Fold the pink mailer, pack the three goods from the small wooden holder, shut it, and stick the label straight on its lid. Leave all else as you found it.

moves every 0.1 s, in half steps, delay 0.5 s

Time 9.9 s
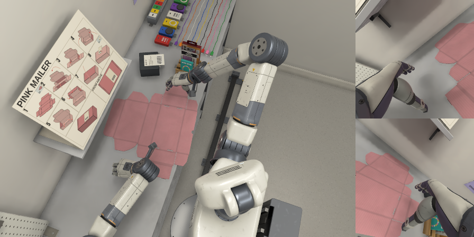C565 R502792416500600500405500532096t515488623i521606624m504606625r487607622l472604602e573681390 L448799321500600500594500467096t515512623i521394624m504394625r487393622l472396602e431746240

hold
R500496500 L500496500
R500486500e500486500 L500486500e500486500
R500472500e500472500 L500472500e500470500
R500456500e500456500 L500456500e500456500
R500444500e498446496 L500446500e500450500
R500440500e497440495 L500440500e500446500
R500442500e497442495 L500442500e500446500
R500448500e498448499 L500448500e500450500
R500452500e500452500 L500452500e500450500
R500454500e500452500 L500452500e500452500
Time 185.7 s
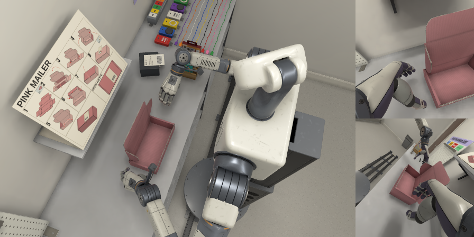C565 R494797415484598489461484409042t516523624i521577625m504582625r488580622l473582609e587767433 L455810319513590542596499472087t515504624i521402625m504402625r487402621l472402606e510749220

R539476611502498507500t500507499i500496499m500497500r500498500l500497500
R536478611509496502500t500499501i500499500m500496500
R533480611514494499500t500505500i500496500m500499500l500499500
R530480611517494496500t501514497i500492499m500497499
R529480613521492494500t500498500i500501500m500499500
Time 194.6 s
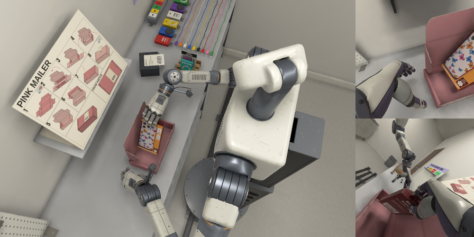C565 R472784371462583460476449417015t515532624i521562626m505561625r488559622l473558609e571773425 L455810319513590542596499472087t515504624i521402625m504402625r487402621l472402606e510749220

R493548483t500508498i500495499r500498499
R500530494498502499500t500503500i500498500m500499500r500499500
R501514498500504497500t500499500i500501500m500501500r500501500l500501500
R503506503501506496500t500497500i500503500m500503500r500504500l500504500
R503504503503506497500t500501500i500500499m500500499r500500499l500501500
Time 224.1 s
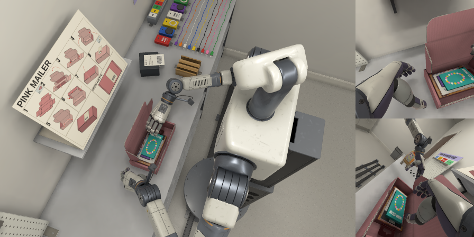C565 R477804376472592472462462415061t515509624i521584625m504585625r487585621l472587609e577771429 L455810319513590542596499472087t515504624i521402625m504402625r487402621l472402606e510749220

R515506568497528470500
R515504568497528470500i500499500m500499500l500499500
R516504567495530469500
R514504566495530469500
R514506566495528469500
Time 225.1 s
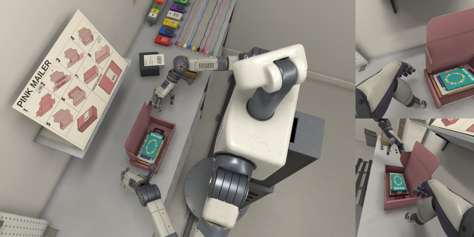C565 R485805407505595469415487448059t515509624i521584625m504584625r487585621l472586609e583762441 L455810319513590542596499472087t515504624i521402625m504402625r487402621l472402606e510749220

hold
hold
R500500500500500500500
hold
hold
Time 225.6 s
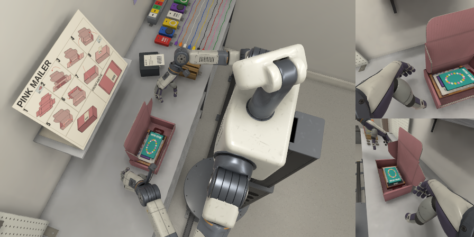C565 R488806417515593465408500462059t515509624i521584625m504584625r487585621l472586609e584761443 L455810319513590542596499472087t515504624i521402625m504402625r487402621l472402606e510749220

L528502501497516503500e494482489
L557506502495530509500e493472481
L577508503494542510500e494466476
L578508505494544510500
L577506506491544511500
L573506511491544511500t500499500i500501500m500501500r500501500l500501500
L561506521491542513500
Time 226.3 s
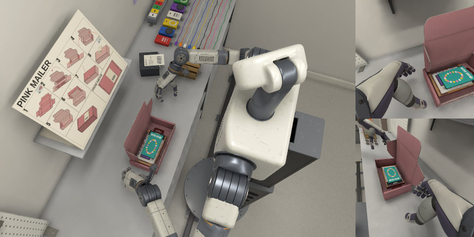C565 R488806417515593465407501462059t515509624i521584625m504584625r487585621l472586609e584760443 L460810319515591539593500464087t515504624i521402625m504402625r487402621l472402606e509746218

L549504532490542515500t500498500i500501500r500503500l500502501
L536502544488540516500t500493501i500502500m500502500
L525500554487540518500t500496500i500504500m500505500r500504500l500503502
R500500500 L517502560487540521500t500490501i500504501m500503500
L514502563487538521500t500498500i500504500m500504500r500504500l500503501
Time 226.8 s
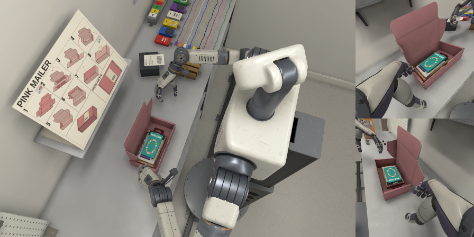C565 R488806417515593465407501462059t515509624i521584625m504584625r487585621l472586609e584760443 L477812321518595527575505434086t515503624i521403625m504403625r487402621l473403606e508742215

L513502564487538521500t500494500i500503500m500502500l500502501
L511500563486538519500t500487500i500507500m500504500r500504500l500503501
L511500563486538519500t500500499i500499500m500501500
L513502561487538521500t500491499i500506500m500505500r500504500l500504501
L514502563487538521500t500504499i500502499
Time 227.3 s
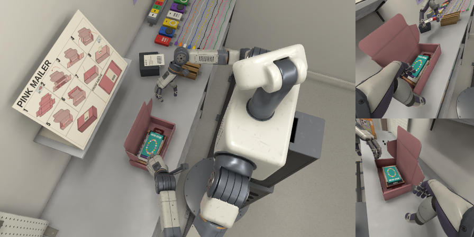C565 R488806417515593465408501462059t515509624i521584625m504584625r487585621l472586609e584761443 L483813333509599512549507413072t515495625i521408626m504407625r487407621l472406608e501749225

L514502563487538521500t500501500m500505500r500504500l500504500
L514500563487538521500t500501500m500501500e457516579
L514502563486538522500i500504500m500505500r500504500l500504500
L513502561487538521500t500494500m500501500r500503500
L513502561486538519500t500497500i500505500m500504500r500504500l500504500
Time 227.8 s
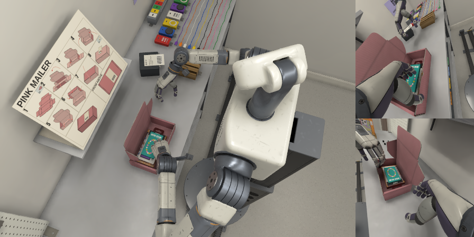C565 R488806417515593465408501462059t515509624i521584625m504584625r487585621l472586609e584760443 L485813347494600501520502402058t515487624i521415626m504413625r487413621l472411609e492757240

L514502563486538519500t500496500m500502500r500504500
L516504567487538521500t501487499i500508500m500505500r500505500l500504500
L519508575489534519500t500497500i500505500m500505500r500504500l500503500
R496500502498502499500r500499500 L523510583491528516500t500498500i500505500m500505500r500505500l500505500
R474500509491510498500 L525516590494518510500i500503500m500505500r500504500
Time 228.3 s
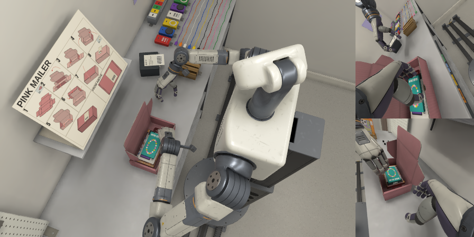C565 R488806417515593465408501462059t515509624i521584625m504584625r487585621l472586609e584761443 L488814361477597494489492401053t515485624i521418625m504417625r488418621l473417609e483760259

R449502519481520497500 L523522586t500498500i500504500m500505500r500505500l500505500
R431504525474528496500 L513534564t500497500i500504500m500505500r500504500l500504500
R428504525474528496500t500502500i500499500l500499500 L500542537i500501500m500501500r500505500l500505500
R426504523476530495500t500501500m500499500 L490550515t501485497i500507499m500503499r500504500l500504500
R428502522476528495500 L486548507t500497500i500504500m500505500r500505500l500505500
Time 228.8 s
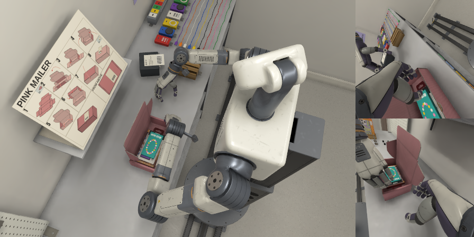C565 R487806417515592464407501464059t515510624i521584625m504584625r487584621l472586609e583761443 L492815379461592494467480408040t515480624i521426625m504424625r488425621l473424609e480761281

R426502521474530496500 L490534502t499499501r500504500l500504500
R429504518474528496500r500499500 Lt499501502i500503501m500505501r500505500l500505500
R435504496474524496500 Li500504500m500504500r500505500l500504500
R443504469474518496500 Lt500495500i500505500m500505500r500505500l500505500
R455504439477512499500 Lt500495500i500505500m500505500r500504500l500504500
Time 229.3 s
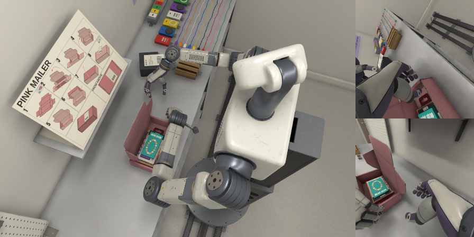C565 R470807422508582443401499486058t515511624i521583625m504583625r487584621l473585609e570765439 L492825388461592493467479408023t516469623i521433625m504430625r488432621l472430609e483764291

R471502427480506501500 Lt500495500i500505500m500505500
R514500435488504508500 Lt500492498i500504499m500502499
R556498451494504516500 Lt501484494i500508497m500504498r500504500l500504500
R581500456500506518500 Lt502481492i499510496m500504498
R576498449501508514500t500501500i500499500r500499500l500499500 Lt501489496i499507498m500503499
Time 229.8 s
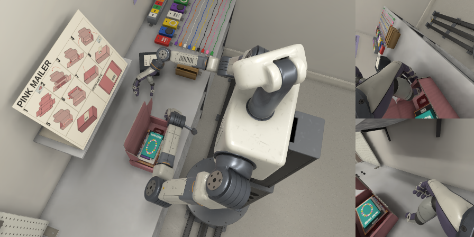C565 R455807419499568427400501503058t515511624i521583625m504583625r487583621l473585609e558768432 L491827388461592494467479408015t515468625i521438625m504438625r488440621l472438609e484764291

R548502436499508502500t501505500i500497500m500498500 Lt501487495i499508497m500503499r500503499
R520504425495508488500t502509500i500493500m500496500r500496500l500496500 Lt501486495i500508497
R496502435493506483500t503517497i500489499m500493499 Ll500501500
R487500454495506488500t503518497i500488499m500492499r500494500l500495500 Lt500487495
R485498471497506495500t503517496i500488498m500491499r500496500 Lt499488496
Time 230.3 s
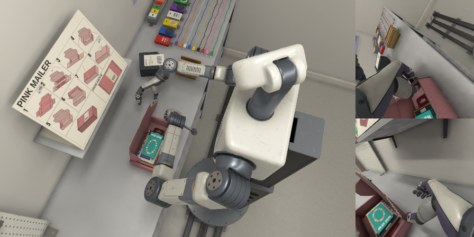C565 R465806406489564424401492507055t514513624i521583625m504583625r487583621l473585609e573773425 L492827388461592493466479408006t516462623i520442625m504442624r487443622l472442609e484764291

R487500478498506496500t501490503i500501501m500497501r500495500l500495500 Lt497489496i500509497
R489502482t500483504
R490502484498504499500t500485504i500503501m500498501r500495500l500495500 Lt497490496
R491502486498504499500t501498501i500498500m500499500l500496500 Lt496490497i500508498
R491502489500504500500t501508498i500495499m500498499r500494500l500494500 Lt495491497m500499500
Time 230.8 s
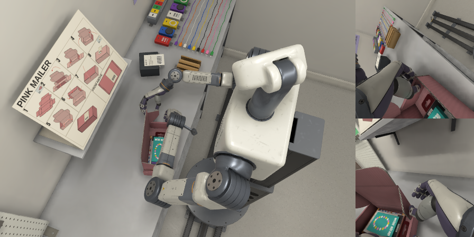C565 R466807393490562422401500513019t515536620i521568624m504573624r487577621l473579609e576775420 L491827388461592494467479408005t518462623i521440625m504444623r487446621l472443609e484764290

R492502491500504500500t503519495i500490498m500496499r500496500 Lt494491497i500509497
R491502492500504500500t503519494i500489497m500495498r500496500l500496500 Li500508498
R494500495500504500500t503522491i499487496m500493498r500497500l500497500 Lt494492497i500507497
R493500496500504500500t502516493i499490497m500494498r500496500l500497500 Lm500500501
R494500498500506500500t501511495i500491498m500494499r500496500l500496500 Lt493493498i500507498
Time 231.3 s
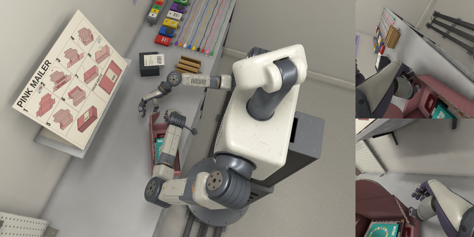C565 R463806390488561422401501516025t514530623i521569625m504571625r487570621l473572609e575776418 L492827388461592494467480408006t519463624i521440626m504444623r487446621l472443609e484764291

R494500498t501503500i500494499m500498501 Lt493492497i500509497
Rt500496503i500497500
Rt499490505i500501501m500502502 Lt493493497i500508497
Rt499487505i500503502m500502502 Lt493494498i500507498
Rt499483505m500500501
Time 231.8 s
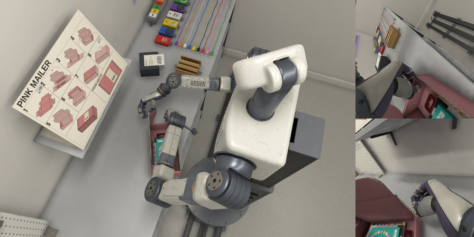C565 R461807389485561422402501519000t516551617i520559623m504562622r487564621l473566609e575777416 L491827388461592494467480408007t518463624i521439625m504443624r487446621l472443609e484764291

Rt499485504 Li500508498
R500500500t500488502 Li500507498
Lt494495498i500506498m500499500
Rt501493501
Rt501495501 Lt494496498
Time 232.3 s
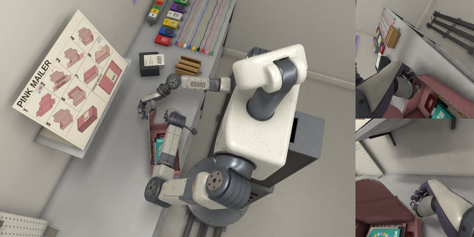C565 R461807388485561422402501520010t515537623i521561625m504563625r487562621l473564609e574777416 L492827388461592494467480408007t518463624i521439626m504443624r487446621l472443609e484764291

Rt501496501 Lt494495498i500506498
Rt501497501 Lt493493498i500507498
R501502496500498500500t501495501i500502500m500502501r500502500l500502500 Lt494491497i500508498m500501500
R510502485502486504500 Lt494490496
R518502473502470507500t501492500i500505500m500504500r500504500l500504500 Lt494491497
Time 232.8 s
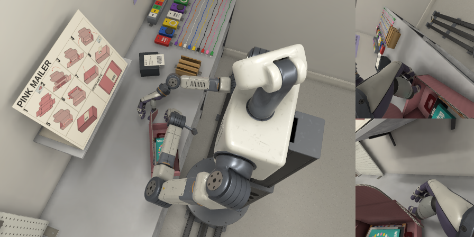C565 R461807389484561423402501520018t514529625i521561626m504562625r487562621l473564609e574777416 L492827388461592494467480408008t518464624i521440625m504442624r487446621l472443609e484764291

R524502463502460510500 Lt494492497i500506498
R527502460501456511500t501488501i500504500m500504500r500504500l500504500 Lt494493498
R530504457501456511500t503484502i500503500m500503500r500503500l499503500 Li500505498m500499500
R531506455501456511500t505477503i500505500m500505500r500505500l499505500
R530508460501462508500t508472504 Lt493492497
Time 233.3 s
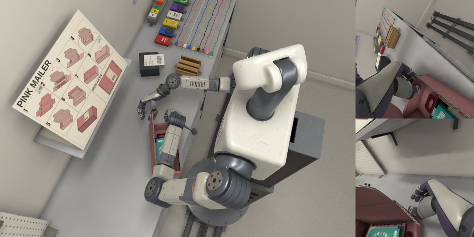C565 R462807387489562422401499513019t515530624i521564626m504564626r487565621l473567609e574776417 L492827388461592494467480408007t518464624i521440626m504443624r487446621l472443609e484764291

R529510467502470504500t511466504i500504500m500504500r500504500l500504500 Lt494493498i500502500
R527512478502480501500t512460504i500504500m500504500r500504500l500504500 Lt497497499i500499500
R525512487501488498500t514457503i500504500m500504500r500504500l500504500 Lt498499500i500496501m500499500r500498500l500498500
R521512497501494498500t515458501i500504500m500504500r500504500l500505500 Lt495499499i500494500m500496500r500496500l500496500
R514510505504496498500t514464497i500506500m500506500r500506500l500506500 Lt494493499i500499500m500499500r500498500l500499500
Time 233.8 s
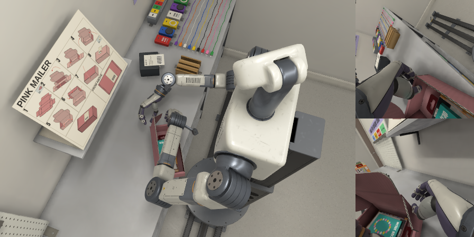C565 R467806381507564423403488481017t508539619i521571626m504571625r487571621l472573609e568775421 L493827388462592493467479408010t520467625i521442624m504442624r487446621l472443609e484765290

R504506520507496501500t514477496 L495492509502496501500t494493498i500498500m500498500r500498500l500498500
R495500533511496502500t504491499m500504500r500505500l500504500 L500488506500490500500t493498498i500494500m500494500r500490500l500490500
R489488549519498506500t496519503i500495499m500499499 L509480505501476498500t492501498i500493500m500492500
R488472553526500504500t492533503i500488499m500493499r500499500l500499500 L512470505501464498500t492503499i500494501m500493501r500490501l500491500e522512511
R495442546534502503500t496542498i500483497m500490498 L516464506500456500500t496503500i500495501m500495501r500494501l500491500
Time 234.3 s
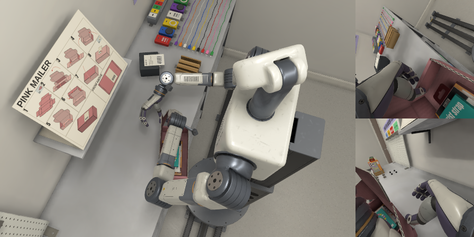C565 R470807381514566426405488471066t518497623i521577626m504577625r487578621l472580609e567774423 L492827388461592493467479408022t525477626i521439625m504440624r487443621l472441609e484765290

R503418530538506502500t499531496i500485497m500490498r500496500l500496500e509474545 L516462503500456500500t500505501i500494501m500494501r500493500l500491500
R509404514541508504500t498496499i500509501m500503501 L517466493501460498500i500496500
R511406499539512507500t498489502i500512503m500506502 L516470482501468496500t501505500i500496500m500495500r500495500l501496500
R510414482533514510500t498489502m500505502r500498500l500499500 L513478469501480496500t500504500i500496500m500496500l500497500
R508426467529516512500i500501500m500500501r500494500l500494500 L511486460501492493500t500504500i500496500m500496500r500496500
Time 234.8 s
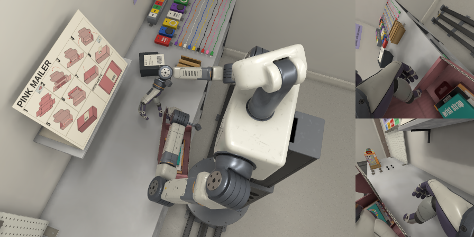C565 R468803392513577438406491468036t517520625i521568624m504574624r487581622l472582609e566770430 L493822389463592486486479403029t514475624i521431626m504431625r487431622l472428609e488767293

R506436457527516515500t500507499i500495499m500497500 L512492452502500491500t500504500i500495500m500496500r500496500l500498500
R505442454524516515500t500503500i500496500m500495500l500496500 L512494450504502490500t500504500i500496500m500496500r500495500l500497500
R504452461519514514500t500506499i500497500m500498499r500497500l500498500 L512494450504502490500t500505500i500495500m500495500r500495500l500496500
R504466471513510509500t501514497i500494499m500496499 L511494451502502491500t500505500i500496500m500496500r500496500l500496500
R502480483508506507500t500503500i500498500m500498500 L512494452501502490500t500505500i500495500m500495500r500496500l500496500
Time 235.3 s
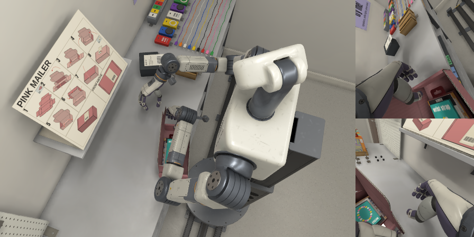C565 R470783392503593463403493475040t515520625i521575626m504576626r487576622l472578609e567766437 L497816384470593479507480402043t515482624i521424626m504424626r487424621l473420609e492770290

R501490493t499495501i500501500l500499500 L514494451501502490500t500505500i500496500m500495500r500496500l500496500
L512494450504502490500t500505500i500495500m500495500r500495500l500496500
R501500498 L512494447505500491500t500505500i500495500m500495500r500495500l500499500
Rt500498500 L512494444508492488500t500505500i500495500m500496500r500495500l500497499e504490432
L513496440509482487500t500505500i500496500m500496500r500495500l500496498
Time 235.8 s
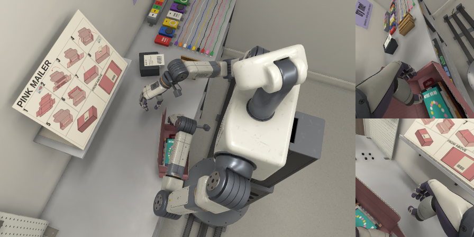C565 R471772384491597477402487484022t516532623i521567625m504570625r487571622l472573609e564768433 L500814372477596482504482402057t515489624i521417626m504417626r487417621l473414609e492770278

L510498440512472486500r500497500l500496499
L509500441515466489500i500498500m500497500r500498500
L506502447516462490500t500501500l500498500
L505502451515460492500t500502500i500498500r500499500
L505502454514458491500r500499500
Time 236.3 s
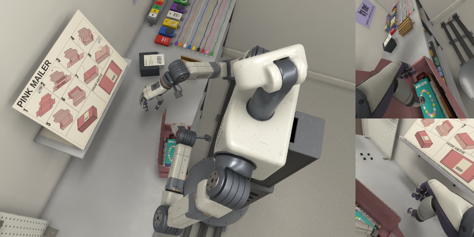C565 R471772384490597477402486484032t515524624i521570625m504570625r487571622l473573609e564769433 L503813360487598486507487401072t515497625i521409626m504410626r487409622l473408608e493768262

L506502457514458491500m500499500r500498500l499498499
L506504457515458492500
L506504457515458492500t500501500i500499500m500498500l499497499
L507504456515460492500
L505502454515460492500t500502500i500498500m500498500r500499500l500496498e552476450
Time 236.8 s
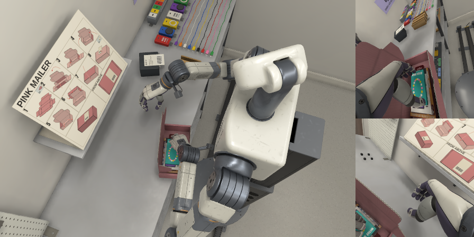C565 R471772384490597477402486484032t515523624i521570625m504570625r487571622l473573609e564769433 L506813348498600496536497407078t515500625i521407626m504407626r487407622l473407608e504766245

L507502456515460492500l500498499e551476454
L506504457515458492500r500498500l500498499e552476458
L507504456514458491500
L507504456515458492500t501501500i500499500m500499500r500498500l499497499
L507504456514460493500
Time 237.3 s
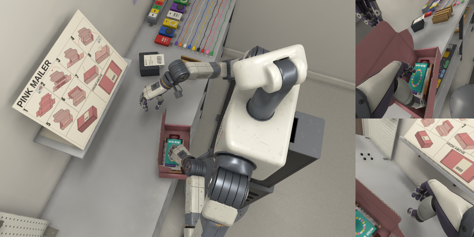C565 R471772384490597477402486484032t515523624i521570625m504570625r487571622l473573609e564769433 L507813338505600509565504424082t515502624i521405626m504405626r487405622l472405607e518763232

L507504456515460492500t500501500i499498500m500498500l500497499
L506504457514460491500t500501500
L503504457514458491500r500499500
L495506464514458493500
L482508469514458493500
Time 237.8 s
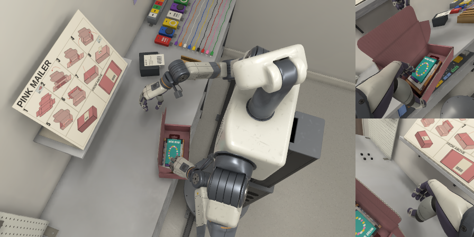C565 R471772384490597477402486484032t515523624i521570625m504570625r487571622l473573609e564769433 L509814328506597523586506450085t515503624i522403626m504404626r487402622l472403606e531756222

L466510478514458493500e524502505
L449512485512456492500e515514516
L436514492511456494500
L429516499511458494500
L433520513507470495500
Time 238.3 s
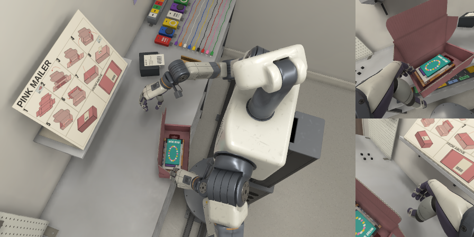C565 R471772384490597477402486484032t515523624i521570625m504570625r487571622l473573609e564769433 L508815320503593535598504482087t515504624i521402626m504402626r487402622l473403606e542751218

L439524527503484497500
L461530527m500499499
L480532517e490522523
L496526507500500500500e496510510
Li501500499e497502503
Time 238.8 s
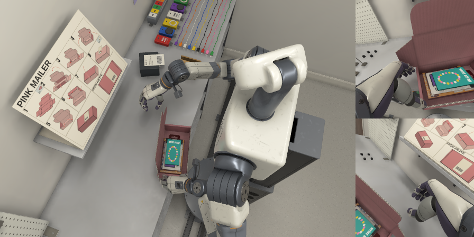C565 R471772384490597477402486484032t515523624i521570625m504570625r487571622l473573609e564769433 L494818319495590544599499514087t515504624i521402626m504402626r487402622l473403606e545757223

Lm500500501
Li501501500
hold
hold
hold
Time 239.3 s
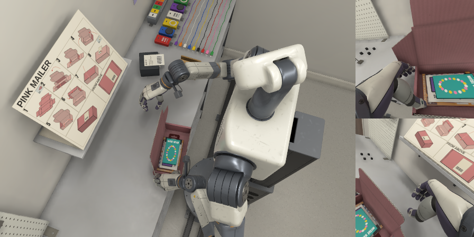C565 R471772384490597477402486484032t515523624i521570625m504570625r487571622l473573609e564769433 L489824322494590543599498517088t515504624i520401626m504401625r487402622l473403606e543762229

L503498500
Li500502500
hold
hold
R516502543 L514478496
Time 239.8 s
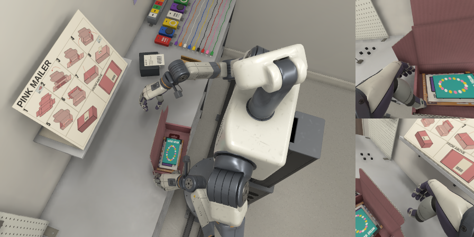C565 R471772384490597477402486484032t515523624i521570625m504570625r487571622l473573609e564768433 L489824322494590543599498517088t515504624i521401625m504401626r487402622l473403606e543762229

R531504586e564472548 L529458494499504502500i500502500m500499500r500501500l499500500
R543504618 L538456499498516506500t500495501i500504501m500501500
R550506616t500499500i500501500m500501500r500501500l500501500 L536472507496530507500t500489501i500506501m500503500r500503500l499501500
R559514602500498500500 L528488514495538509500t500482501i500509501m500505500
R572526582500496500500t500496500i500504500m500504500r500504500l500504500 L522494514495540509500t500502500i500498500m500499500r500503500l499500500
R587538546499494502500e624446513 L522496517494542510500t500499500i500501500m500502500l500498499e460484481
